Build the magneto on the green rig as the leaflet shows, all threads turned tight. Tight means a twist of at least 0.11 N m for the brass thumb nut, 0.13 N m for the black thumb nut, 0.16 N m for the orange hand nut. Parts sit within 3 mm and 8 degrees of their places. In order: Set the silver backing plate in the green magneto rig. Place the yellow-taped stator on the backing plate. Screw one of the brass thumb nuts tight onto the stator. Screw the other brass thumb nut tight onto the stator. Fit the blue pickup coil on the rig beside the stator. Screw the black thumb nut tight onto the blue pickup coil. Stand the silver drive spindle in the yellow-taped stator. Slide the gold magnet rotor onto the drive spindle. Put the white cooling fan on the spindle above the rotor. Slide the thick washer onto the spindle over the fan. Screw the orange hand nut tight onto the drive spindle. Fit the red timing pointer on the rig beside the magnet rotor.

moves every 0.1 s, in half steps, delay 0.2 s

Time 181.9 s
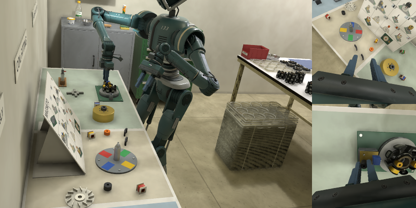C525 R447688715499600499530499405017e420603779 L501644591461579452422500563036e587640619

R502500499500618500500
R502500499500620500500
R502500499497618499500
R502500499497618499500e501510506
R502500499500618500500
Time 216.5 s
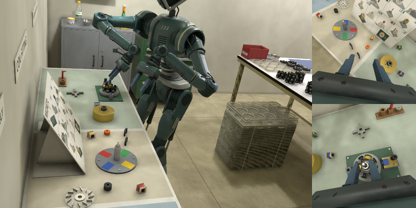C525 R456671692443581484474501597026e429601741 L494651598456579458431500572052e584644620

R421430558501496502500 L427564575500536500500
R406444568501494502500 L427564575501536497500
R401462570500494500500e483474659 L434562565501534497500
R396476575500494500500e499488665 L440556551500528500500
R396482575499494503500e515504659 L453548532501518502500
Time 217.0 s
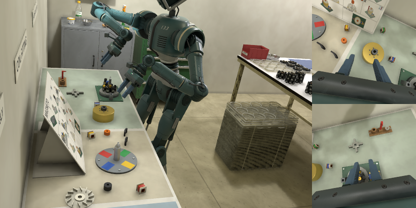C525 R436654707444580482470500595026e422590774 L474669617446580475458500591052e574653625

R394486575499494503500e528518655 L468538511
R394486575501494502500e540526638 L481526498500502500500
R394482575501494502500e548528623
R399480571501494502500e549528601
R408478567501494502500e545522574
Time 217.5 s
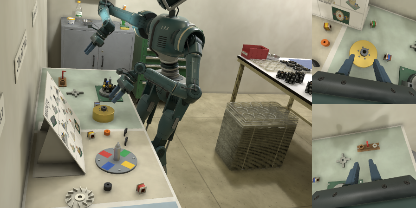C525 R407650727443579478464500593026e430594813 L467677621443580480466500594052e569657627

R426478554
R445482538501496502500
R467488523
R485494510
hold
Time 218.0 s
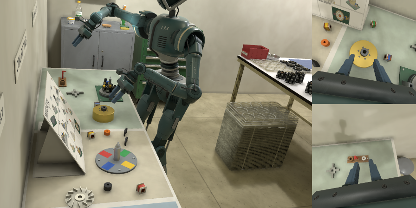C525 R389645740444579476460499592026e438599826 L467677621443580479466500594052e569657627

hold
hold
hold
L488512497
L477524493
L470532492
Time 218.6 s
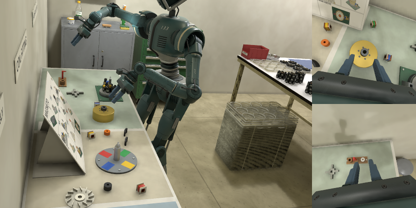C525 R389645740443579476460499592026e438599826 L466678620443580479466500594052e569657628

L469536491
L471534490
L478530491
L483524493
L488518494
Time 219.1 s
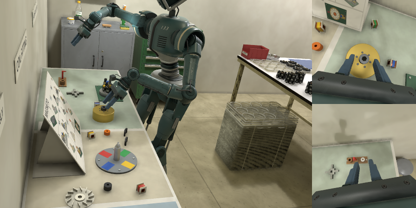C525 R389645740443579476460499592026e438599826 L458687618444580480466500594052e563659630

L493510499
hold
L500500500
hold
L500500500502500499460
L500500500502500499460
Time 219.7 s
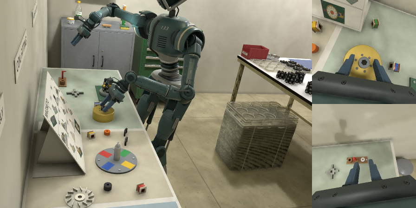C525 R389645740443579476460499592026e438599826 L457690617443580479466500594052e562660631

L500498500500500500460
L502500499500500500462
L501500497
hold
L501496497
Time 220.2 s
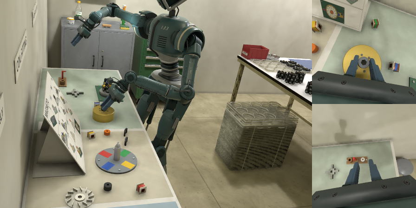C525 R389645740443579476460499592026e438599826 L457690618444580480466500594029e562660631

L500482500
L499460503
L493430521
L489412545
L493410572499498503500
L496416589
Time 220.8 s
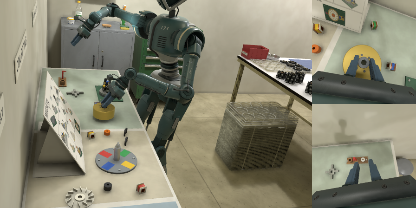C525 R388645740443579476460499592026e438599826 L456681620445581480466500594029e558658629

L499432603499498503500
L500448611499496503500e449492509
L501458617499496503500e446468490
L503464616499496503500e439450483
L504468618e428442488
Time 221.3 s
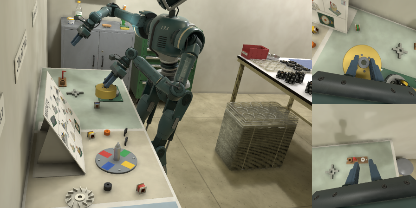C525 R388645740443579476460499592026e438599826 L455664645445580477463500593029e544655630

L504470618501496502500e415434499
L506468617e407426509
L506468613498496501500e402422523
L504474600498496501500e412428534
L502484583e431440536
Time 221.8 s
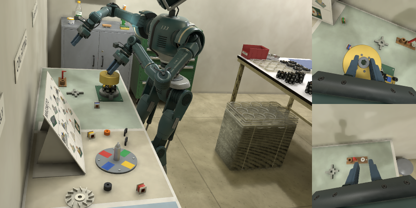C525 R388645740443579476460499592026e438599826 L455657676445580475460500591029e521637631

L502504550e462460518
L502520519e487476502
L501516502e498486496
Le499492498
hold
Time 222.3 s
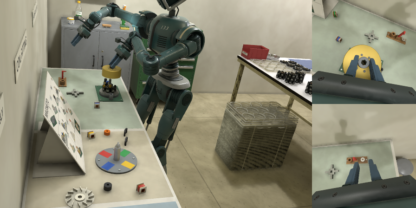C525 R388645740443579476460499592026e438599826 L456658691445579474458501591029e512628635

hold
L499506503e498498501
L495518504e497492499
L495526504501500502500e498488496
L498526501e497480495
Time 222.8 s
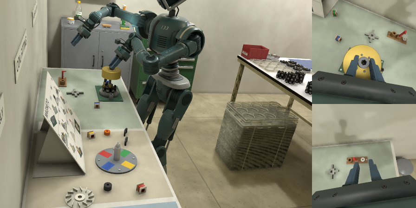C525 R389645740443579476460499592026e438599826 L455660691445579474458501591029e512627635

L504526498e499482494
L504520500e497488499
L503510501e498494501
Le498496501
hold
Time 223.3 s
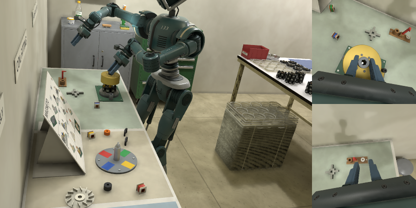C525 R388645740443579476460499592026e438599826 L455668691445579474458500591029e512624634

hold
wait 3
L501492502
hold
hold
hold
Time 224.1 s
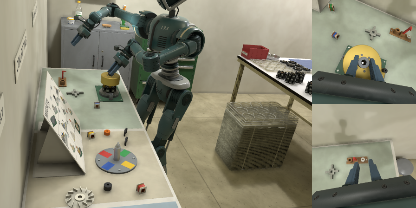C525 R388645740443579476460499592026e438599826 L454668691445579474458500591029e512624634

L503502501
L502510499500500500500
L502516499
L502514499
L503510501
L503508501
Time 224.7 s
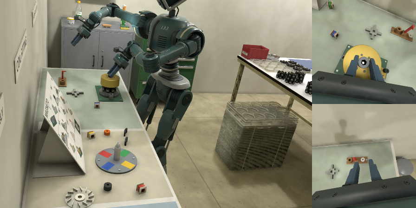C525 R388645740443579476460499592026e438599826 L454671691445579474458500591029e512626634

L501506502
L501506502
hold
L503498501
hold
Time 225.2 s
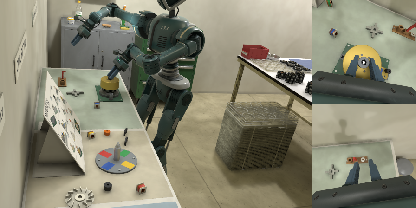C525 R388645740443579476460499592026e438599826 L454674691445579474458500591029e513627635

hold
L503508501
L503522501
L503524501
L500514500
hold
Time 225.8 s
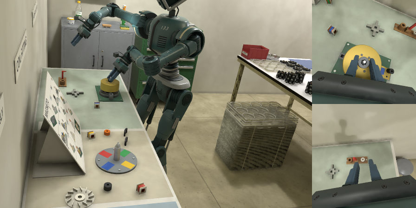C525 R388645740443579476460499592026e438599826 L454679691445579474458500591029e513630635

hold
hold
L500502500499500498514
hold
hold
hold
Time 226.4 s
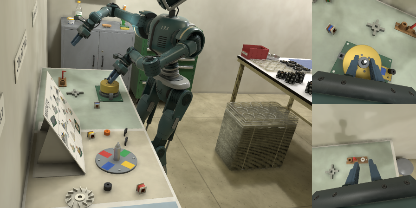C525 R389645740443579476460499592026e438599826 L454680691445579474458501591033e513630635

L503498501
L508480503
L511462504
L514450498
L516444483e507466479
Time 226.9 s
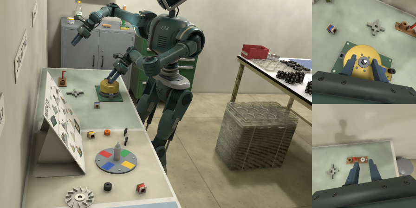C525 R389645740443579476460499592026e438599826 L455677691445580474458501591043e513629635

L521446448e536460450
L525452410e569460427
L529456390e592462420
L532458387500498500500e605466427
L536470387500494500500e614472436
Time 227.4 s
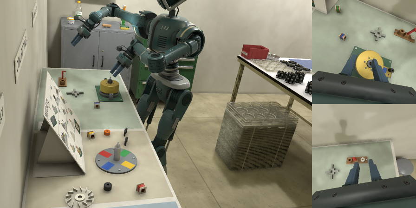C525 R389645740443579476460499592026e438599826 L461664678445580474458501591043e526619621

L543482386500490500500e622478445
L551498384500486500500e622488463
L556510386500482500500e623492474
L557516388500482500500e620494486
L557516388500480500500e614492496
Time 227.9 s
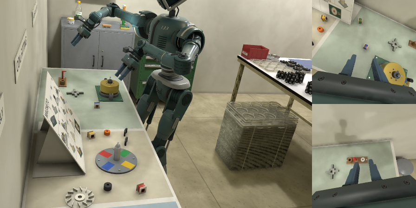C525 R389645740443579476460499592026e438599826 L473658647448580470451500587043e558614609

L559516387500480500500e609488505
L559518387500480500500
L559516387500480500500
L558516385500480500500
L556514386500482500500
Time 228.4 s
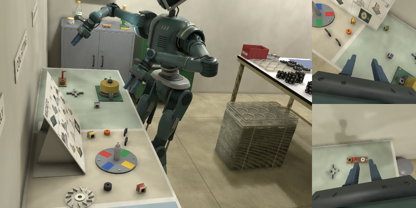C525 R389645740443579476460499592026e438599826 L489663616454580461436500577043e587611611

L559516387500482500500
L559516387500480500500
L557516388498480501500
L557514388498480501500
L559514387500480500500
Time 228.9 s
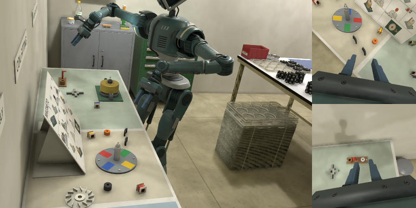C525 R389645740443579476460499592026e438599826 L505668586461580454424500565043e602609616

L559516387500480500500
L558516390500482500500
L554514396500482500500
L548512406500484500500
L538510426500488500500
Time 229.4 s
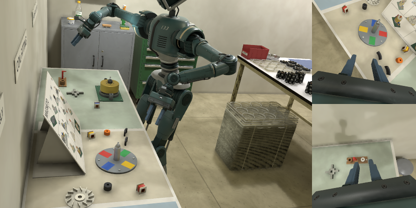C525 R389645740443579476460499592026e438599826 L521672556470580448413500550043e603609617

L528508449498490501500e489498492
L516504472
hold
L500500500
hold
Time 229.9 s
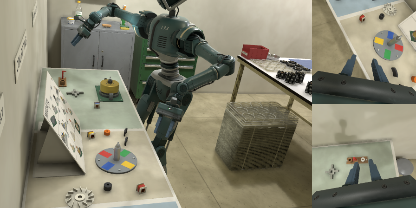C525 R389645740443579476460499592026e438599826 L529674541474580445409499542043e601609616

hold
hold
hold
L498502501
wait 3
B500501499
B501503497
B503507495
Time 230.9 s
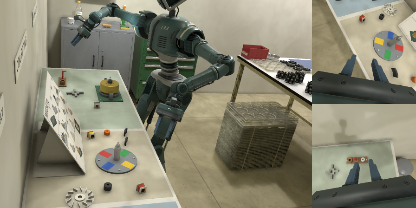C525 R389645740443579476460499592026e438599826 L529674541474580445409500542043e601609616

B504512492
B505516490
B506519487
B508522485
B509525482
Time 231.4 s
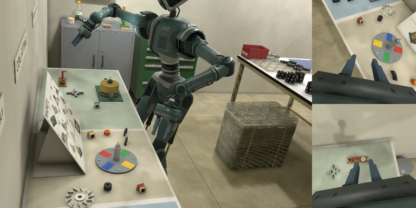C525 R391645739443579478463499593026e443599823 L526674536473580446411500545043e599609607

B510528480
B510530478
B511533477
B512535476
B513536475
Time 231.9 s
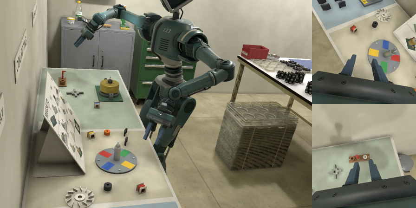C525 R395645735441579482470499595026e454599814 L515674523469580448414500551043e594609588

B513537474
B513538473
B513539472
B514539472
B514538473
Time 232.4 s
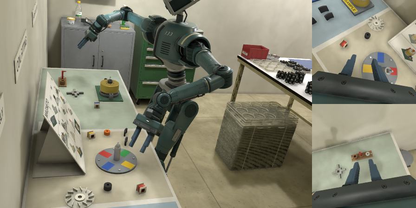C525 R402645729440579488479499598026e469599802 L500674506464580451419500559043e584609563

B513537474
B512536475
B512534476
B512533477
B511530478
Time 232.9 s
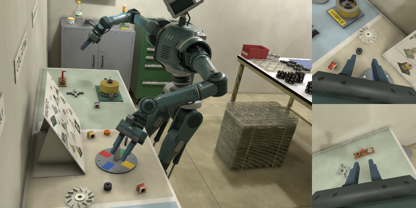C525 R408645722439579494489499599026e481599789 L484674491459580455426500567043e573609540

B509528480
L500498500 B508525483
B507522485
B506518487
B505514490
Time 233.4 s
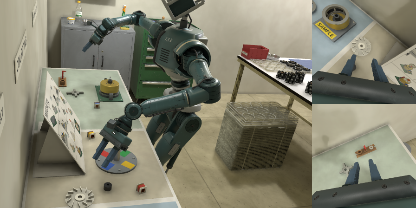C525 R411645717438579498496499600026e489599778 L470674481456580458431500572043e563609523

B504511493
B502507495
hold
hold
hold
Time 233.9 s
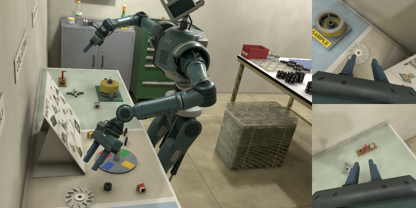C525 R413645715438579500499499600026e492599775 L464674477455580460433500574043e559609518

hold
hold
L508516494500500500540
L516530488500500500540
L516546479500500500540
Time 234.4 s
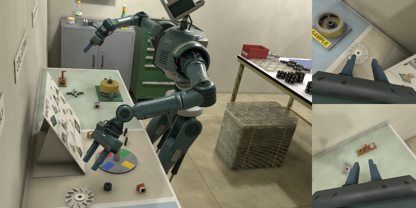C525 R413645715438579500499499600026e492599775 L464674477455580460433500574044e560610518

L510552475500500500540
L499544480500500500540
L491530486500498500534
L492516493
hold
